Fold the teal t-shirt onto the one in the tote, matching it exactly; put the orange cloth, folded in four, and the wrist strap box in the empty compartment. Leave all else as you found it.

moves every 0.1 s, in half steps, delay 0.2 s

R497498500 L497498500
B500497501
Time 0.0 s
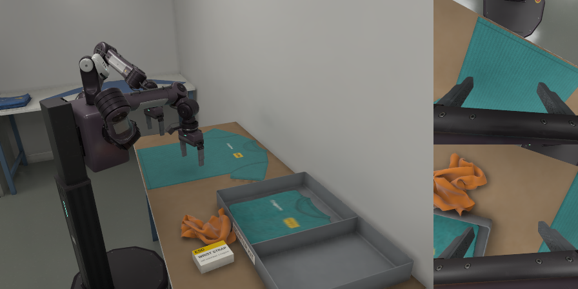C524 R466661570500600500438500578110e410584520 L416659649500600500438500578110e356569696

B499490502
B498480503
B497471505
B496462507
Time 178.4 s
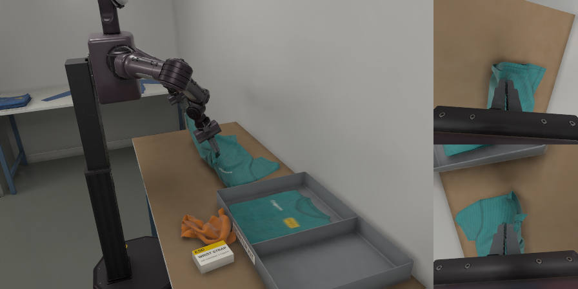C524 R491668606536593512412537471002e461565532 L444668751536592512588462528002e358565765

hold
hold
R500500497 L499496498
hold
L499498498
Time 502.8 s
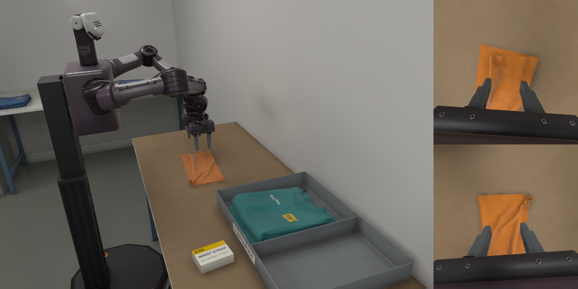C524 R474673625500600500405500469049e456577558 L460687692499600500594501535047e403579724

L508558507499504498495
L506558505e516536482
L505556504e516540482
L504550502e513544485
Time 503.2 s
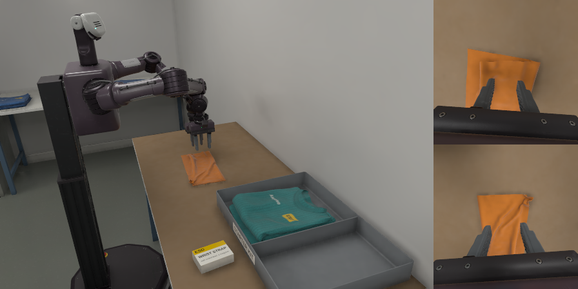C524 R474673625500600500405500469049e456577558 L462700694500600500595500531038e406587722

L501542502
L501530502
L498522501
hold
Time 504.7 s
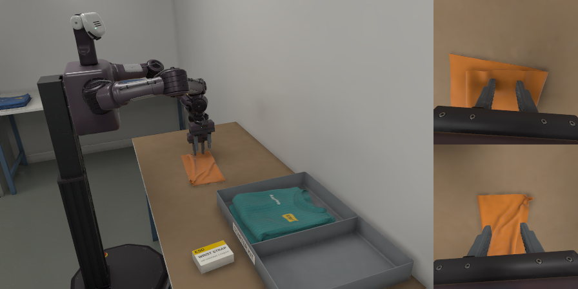C524 R474673625500600500405500469049e456577558 L463713695500600500595500531035e409597718

L499502498
L499502498
L497502500
hold
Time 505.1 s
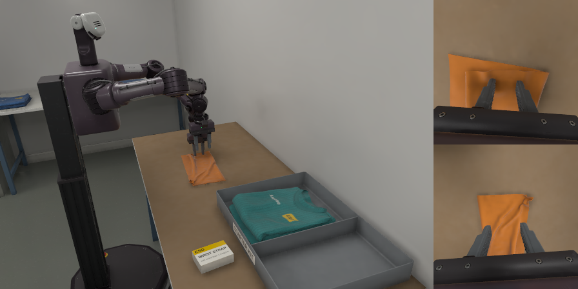C524 R474673625500600500405500469049e456577558 L463714695500600500595500531035e409597718

L497502500
hold
L497500500502500499492
hold
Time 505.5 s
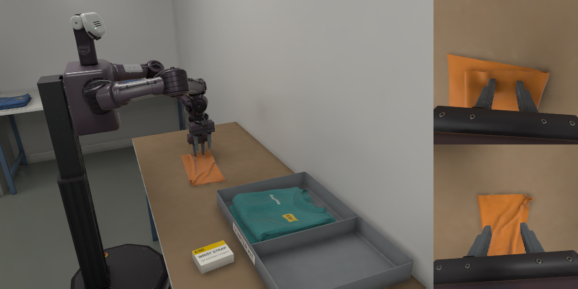C524 R474673625500600500405500469049e456577558 L463715694500600500595500531035e409598717

L497500500500500500492
hold
hold
hold
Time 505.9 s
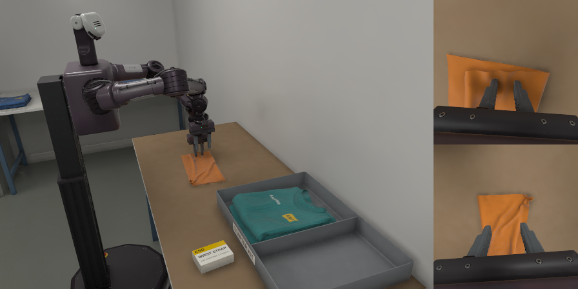C524 R474673625500600500405500469049e456577558 L463715694500600500595500531027e409598717

L498502501500500500493
hold
L497500500500500500493
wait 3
L497500500500500500492
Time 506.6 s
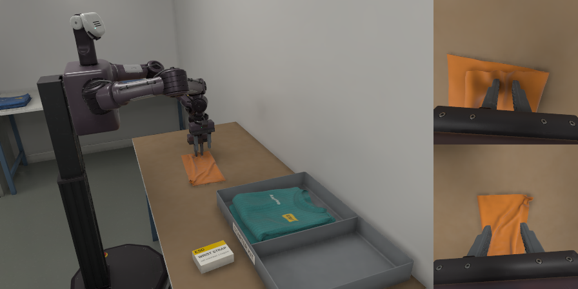C524 R474673624500600500405500469049e456577558 L463715694500600500595500531020e409598717

hold
hold
L497502500
hold
hold
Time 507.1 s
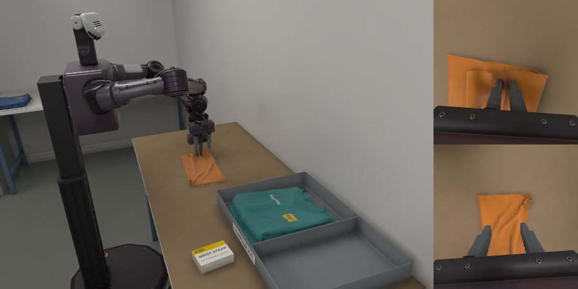C524 R474673625500600500405500469049e456577558 L464715694500600500595500531012e409598717

L497500500500500500496
hold
L497502500
hold
L497500500500500500495
hold
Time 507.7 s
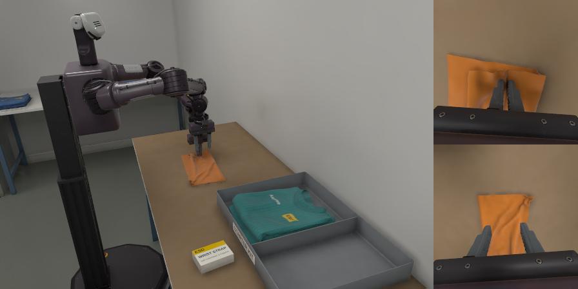C524 R474673625500600500405500469049e456577558 L464715695500600500595500531007e409598717

hold
L497502500
hold
L497500500
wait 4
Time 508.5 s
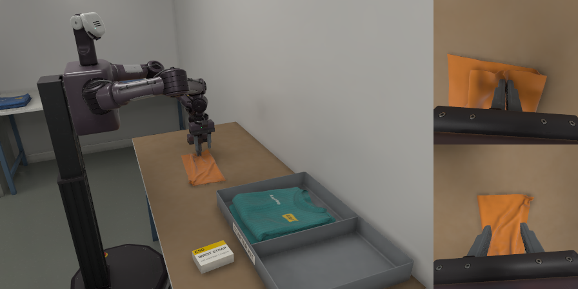C524 R474673625500600500405500469049e456577558 L463715694500600500595500531002e409598717

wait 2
L498494501
L498486501
L500478503
L501472504
L504464502498500501500
L507458502498500504500
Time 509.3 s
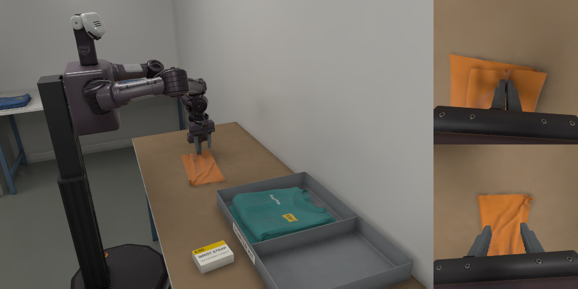C524 R474673625500600500405500469049e456577558 L464713695500600500595500531002e409597718

L512456506499500506500
L516456508499500506500
L519460508498500507500
L522464508498500507500
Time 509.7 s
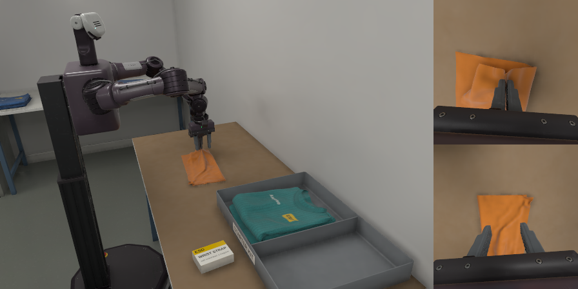C524 R474673625500600500405500469049e456577558 L466704696498600499595503531002e409592718

L523476507498500504500
L525484509498500504500
L526492510
L530498512
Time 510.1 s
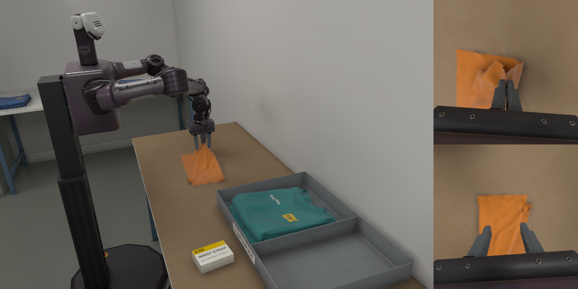C524 R474673625500600500405500469049e456577558 L471697698493600497595507531002e411590714

L533502513
L534502511
L533500510
L527500509
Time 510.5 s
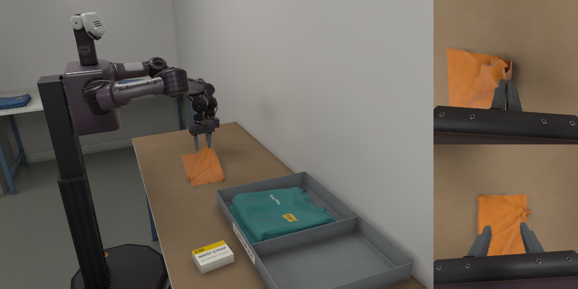C524 R474673625500600500405500469049e456577558 L478696701492600497595509531002e416593706

L520500510
L512500506e510544444
L503498500
hold
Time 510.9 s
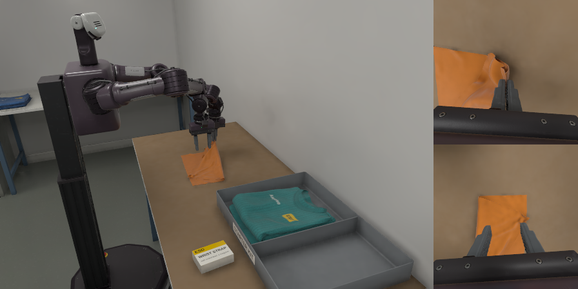C524 R474673624500600500405500469049e456577558 L486697703492600497595509531002e419599695

hold
hold
hold
R496502501500504500500 L493500501500500497500
R491506502500508500500 L496506501504500495500
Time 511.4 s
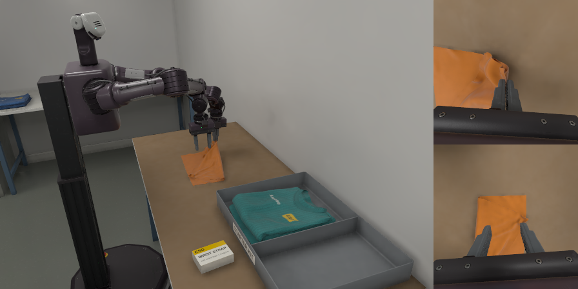C524 R474673624500600500405500469049e456577558 L487697703492600497595509531002e420602691

R486512501500512500500 L497510502504500492500
R483516501500514500497 L500514503503500490500
R483520501500518500500 L504516505505500486500
R482520504500522500500 L505518504505500484500
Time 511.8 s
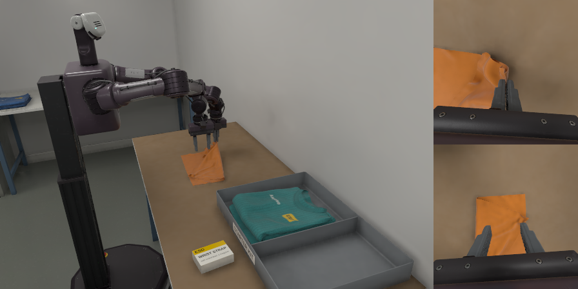C524 R473674625500600500403500474049e456578558 L488699703495600499595505531002e419602694

R480520503500524500500 L505518504505500484500
R481520502500524500500 L507518502505500484500
R484520502500524500500 L507518499505500486500
R485518504500524500500 L506520501504500489500
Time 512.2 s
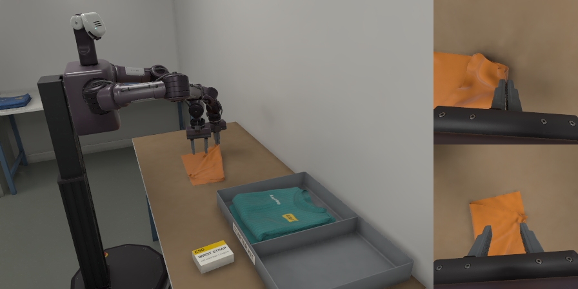C524 R469679625500600500401500490046e456582558 L490703704506600502595493531002e417601702

R484516502500524500500 L506520501503500490500
R486516501500522500500 L504520502503500490500
R487512503500520500500 L501518502503500490500
R490510503500516500500 L501514502501500492500
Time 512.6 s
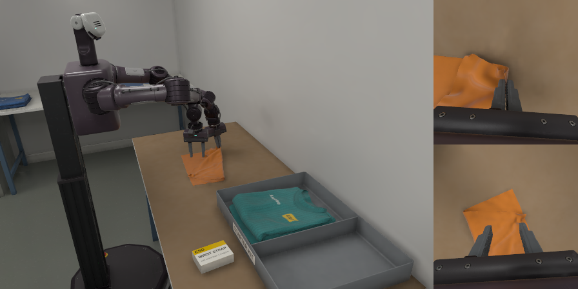C524 R466684626500600500400500509046e457586559 L492708704515599505594484531002e415603705

R492506503500512500500 L500510500501500494500
R494504502500510500500 L498506501502500496500
L497502500
hold
